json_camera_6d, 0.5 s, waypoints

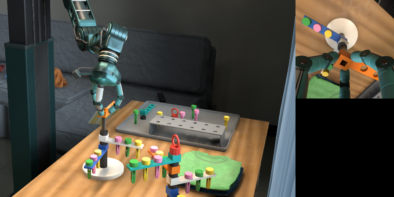R -143 35 1377, -9 93 37, 26 -33 91, 27, tips 0 -21 152, 18 11 152, -20 11 152. Base. Camera 702, 5 -95 -32
{"arm": {"position": [-0.143, 0.035, 1.377], "rotation": [-0.962, -0.174, 0.208, 0.257, -0.334, 0.907], "gripper": 0.027, "thumb": [0.000, -0.021, 0.152], "index": [0.018, 0.011, 0.152], "middle": [-0.020, 0.011, 0.152]}, "base": [0.000, 0.000, 0.000]}

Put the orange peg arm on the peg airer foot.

{"arm": {"position": [-0.146, 0.082, 1.393], "rotation": [-0.962, -0.174, 0.209, 0.257, -0.333, 0.907], "gripper": 0.012, "thumb": [0.000, -0.017, 0.150], "index": [0.007, 0.008, 0.148], "middle": [-0.008, 0.006, 0.147]}, "base": [0.000, 0.000, 0.000]}
